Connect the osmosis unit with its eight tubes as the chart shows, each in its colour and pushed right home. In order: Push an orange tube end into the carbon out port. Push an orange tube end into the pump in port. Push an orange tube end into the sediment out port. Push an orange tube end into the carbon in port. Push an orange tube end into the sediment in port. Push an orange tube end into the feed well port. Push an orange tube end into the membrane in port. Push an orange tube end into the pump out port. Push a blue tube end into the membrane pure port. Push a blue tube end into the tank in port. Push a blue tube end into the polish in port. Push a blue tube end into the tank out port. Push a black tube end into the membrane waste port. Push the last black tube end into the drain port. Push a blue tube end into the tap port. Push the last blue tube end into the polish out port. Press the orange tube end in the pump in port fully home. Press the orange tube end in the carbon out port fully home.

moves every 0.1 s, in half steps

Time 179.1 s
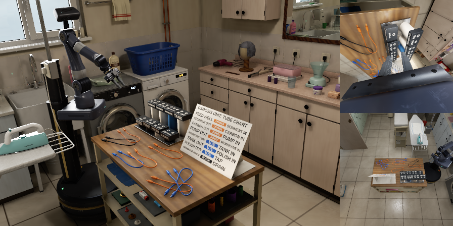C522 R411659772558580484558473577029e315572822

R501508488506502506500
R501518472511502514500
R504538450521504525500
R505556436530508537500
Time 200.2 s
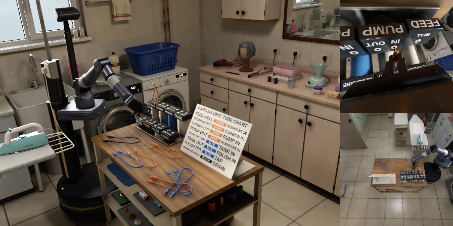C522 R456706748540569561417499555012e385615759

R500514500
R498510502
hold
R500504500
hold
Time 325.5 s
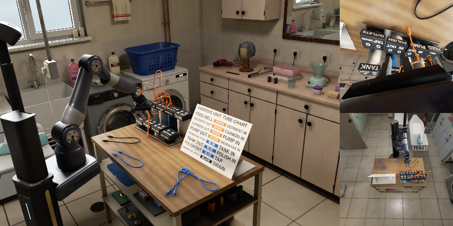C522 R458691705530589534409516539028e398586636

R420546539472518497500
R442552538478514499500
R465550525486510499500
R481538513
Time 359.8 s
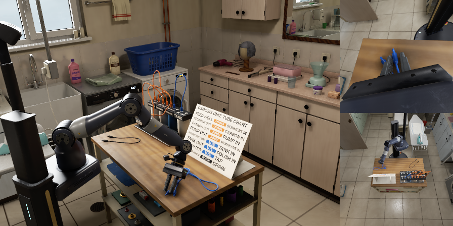C522 R486731564461572443418500557018e450629598

hold
hold
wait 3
R500492502504500498500
R500480502508498496500
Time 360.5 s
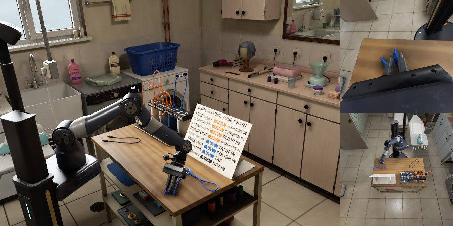C522 R486730564461573444418500557013e450628598

R502458504514496493500
R504438506524496489500
R502414506537494486500
R500400502545492482500
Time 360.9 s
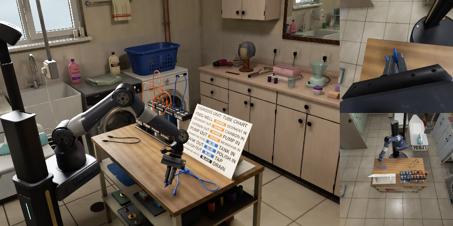C522 R486717565469585457415496553013e441612594

R498390498551490476500
R496392496553490476500
R494388492555488476500
R494390490555488476500
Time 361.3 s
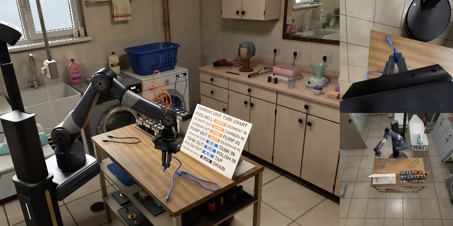C522 R485693564488599492410493544013e422592585

R493390488555488476500
R493392486555488476500
R493394486553490476500
R493390488551490478500
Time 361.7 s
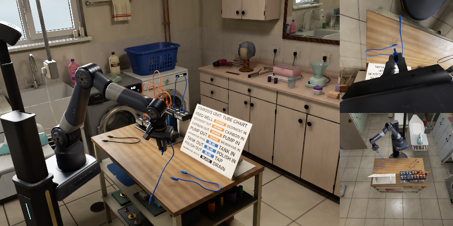C522 R484668561506595532406495533013e409585577

R490392500541492484500
R485394513531494487500
R476416547520496493500
R467442581510498496500
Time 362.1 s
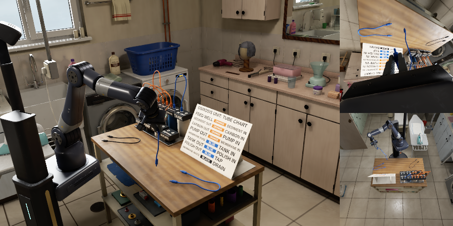C522 R480646565513583553404497528013e402581576

R459466606506498498500
R455482618
R455494620504498500500
R453496624506498498500
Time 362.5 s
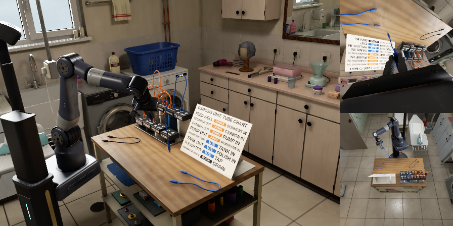C522 R471641591514582556404498526013e388574589

R453500622
R453502622504500500500
R453502622504500500500
R455504620506500498500
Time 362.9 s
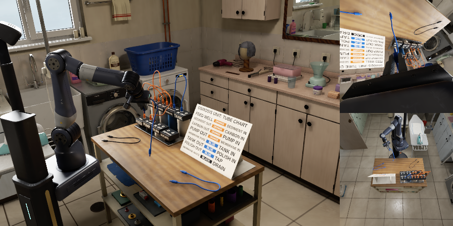C522 R461641618514580558404498526013e373571597

R455506624506498498500
R453510626
R453514622504500500500
R455516620506500498500
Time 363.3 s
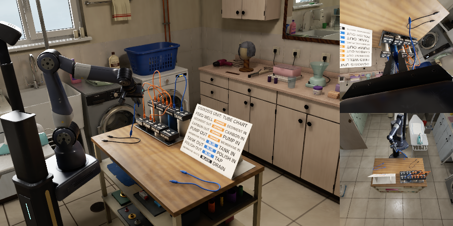C522 R451643645515578561403499526013e363571598

R455522622506498498500
R455532618
R459546612504500498500
R464562605506500498500
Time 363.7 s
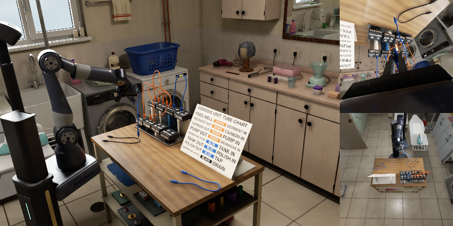C522 R442648668515577562403499525013e364571598

R474584589506500498500
R491600574
R515608563504500498500
R540608558504498498500
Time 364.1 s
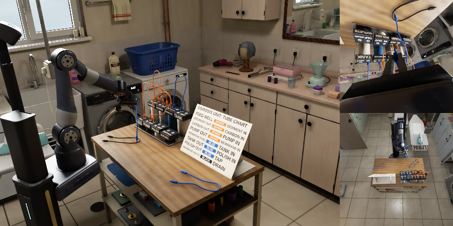C522 R438666686516574565403500524013e379572609

R562602559504498498500
R578590559504500498500
R589582562504500498500
R591572566504500496500
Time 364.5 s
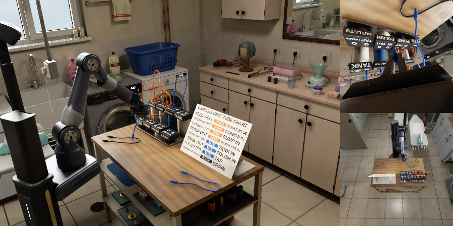C522 R455688701516572568403500523013e402583627

R583562574504500496500
R573554583504500498500
R553544582504500498500
R533536573
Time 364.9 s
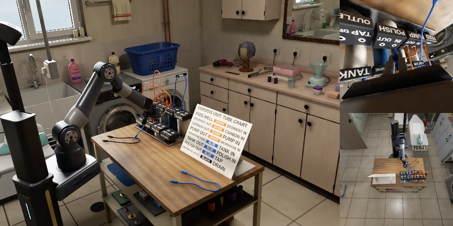C522 R470699718516570570403500523013e415598640

R518526551
R509516528
hold
hold
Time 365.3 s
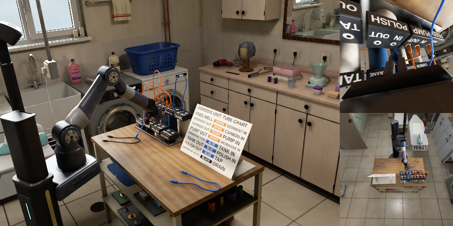C522 R472703726517569570403501523013e417604645

hold
hold
R500502500
R500506500
R500510500502500498500
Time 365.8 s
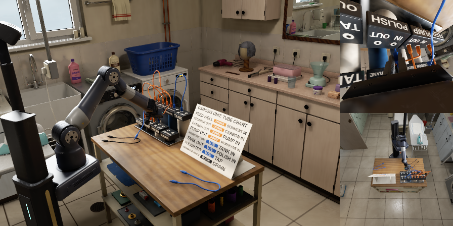C522 R472703726517569570403501523013e418604645

R502512500
R502512502
R500510502
hold
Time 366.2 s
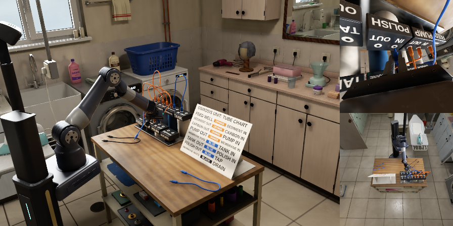C522 R473705726518569571403501523013e418605646

hold
hold
hold
R498504498502500500500
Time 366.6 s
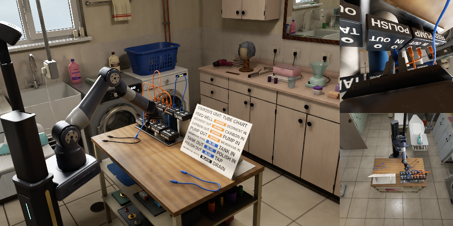C522 R472706726518568571403501523013e418605646

R498506498
R500508498
R500510500
R500510500
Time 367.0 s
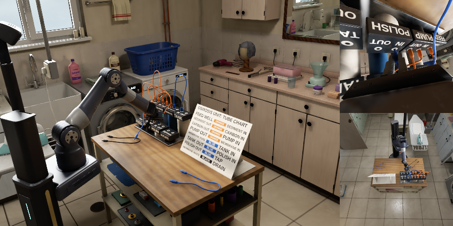C522 R472707726518568571403501523013e419606646

R500508500
hold
hold
R500514500
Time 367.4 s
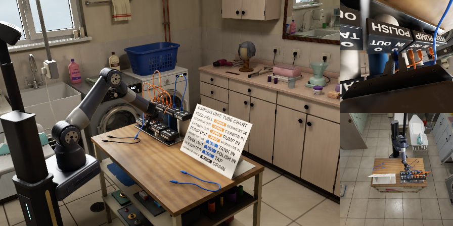C522 R472708726518568571403501523013e419607647

R500522500
R500524500
R500526500
hold
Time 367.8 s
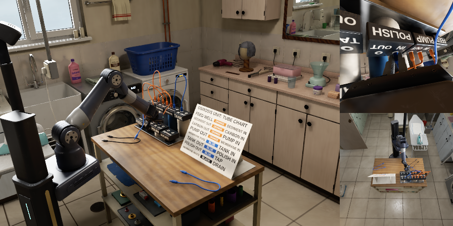C522 R472710726518567572403501523013e420608647

hold
R498510498
R498504498
R498500500
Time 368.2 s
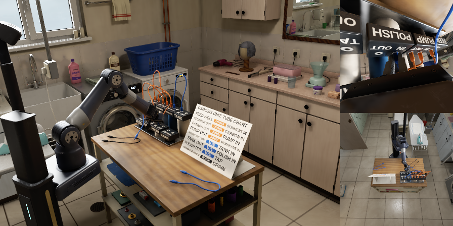C522 R472710726518568572403501523013e420608647

R498498500
hold
hold
R500498498500500500515
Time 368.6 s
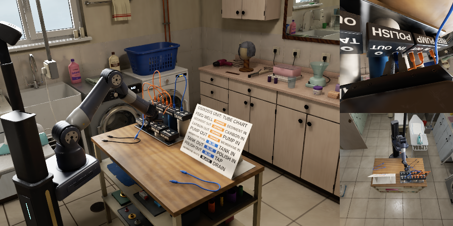C522 R472710726518568571403501523013e420608647

hold
hold
hold
R498500494
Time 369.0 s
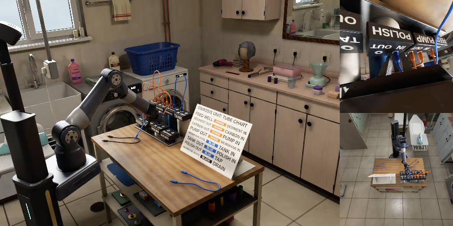C522 R472710726518568571403501523028e420608647

R495498484
R491486466
R484470445498502500500
R476454441494506500500
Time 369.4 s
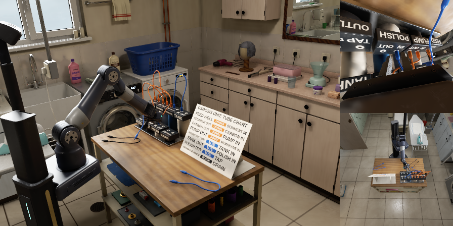C522 R470706719518569570403502524028e418602643

R468440455486514501500
R465434469480518501500
R470442489480520499500
R478454501482518499500
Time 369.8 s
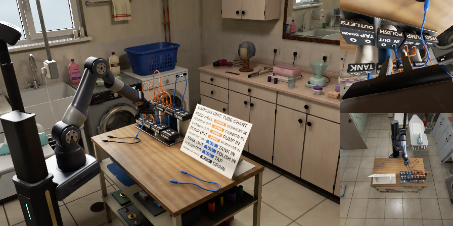C522 R463692712527577557407506536028e405589636

R480458507484518501500
R478458505484518501500
R470458509480520501500
R463452514476524501500
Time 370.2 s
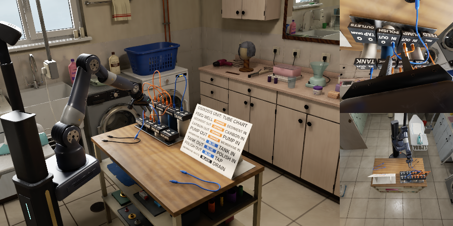C522 R457682714534585541413511548028e396585636

R459452516474528499500
R449474520468532499500
R435502525464536500500
R437542523462540500500
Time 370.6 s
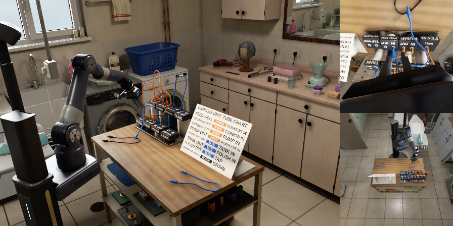C522 R445678719541591510428525564028e389586643

R443574522462540500500
R453594518462540500500
R457602514460540500500
R464604510462538500500
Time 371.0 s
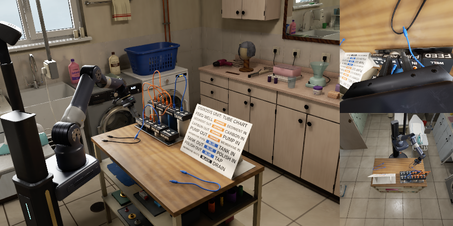C522 R435698723538588471449546573028e389606666

R468600509464536500500
R474594507470530501500
R480588505476524501500
R490562502486514499500
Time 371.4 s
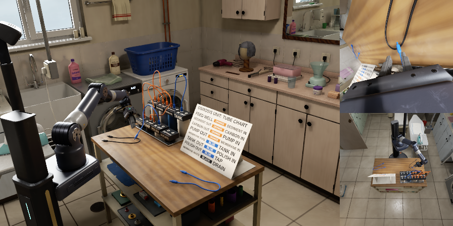C522 R430717725529579446465561571028e390636682

R496538500494506500500
R498516498
R500506498
hold
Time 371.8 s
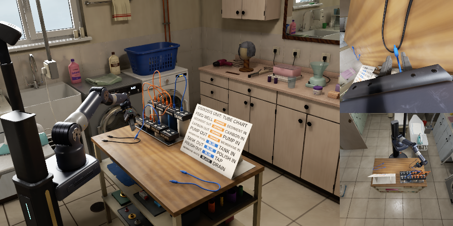C522 R430720725528578444466562570028e391642683

hold
R502508492
R507518484
R511526478
R513530477500500502500
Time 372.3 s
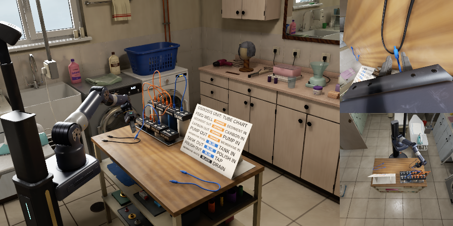C522 R431723722528578444466562570028e392641683

R515528481
R515522485
R510516490
R508512492
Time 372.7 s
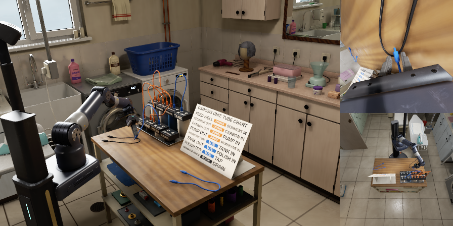C522 R434728719527578444465562570028e394642682

hold
hold
R500502498500500500472
hold
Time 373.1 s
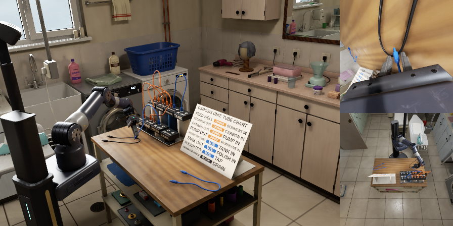C522 R435729719527578444465562570023e394642682

hold
hold
hold
hold
R498492502
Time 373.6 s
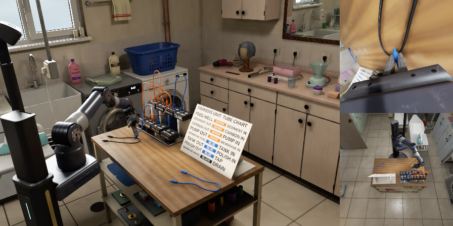C522 R435729718527578444465562570012e394642682

R494480502502498498500
R488456497508494498500
R482432491512492497500
R477412473518490497500
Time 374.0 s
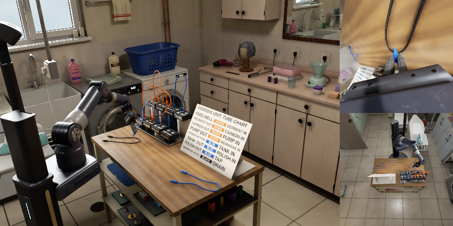C522 R432719718531581450463559572012e391629679

R474406451520488495500
R477404433522488495500
R487412423522488495500
R511416420524486495500
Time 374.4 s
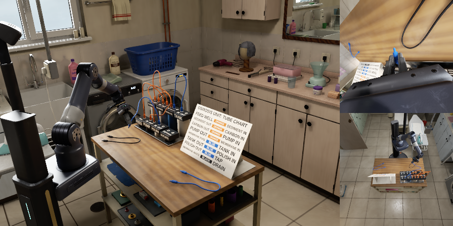C522 R428699705539586468458548577012e385598660

R539426430522486495500
R573434441524486493500
R598448456524486493500
R613462473524486493500
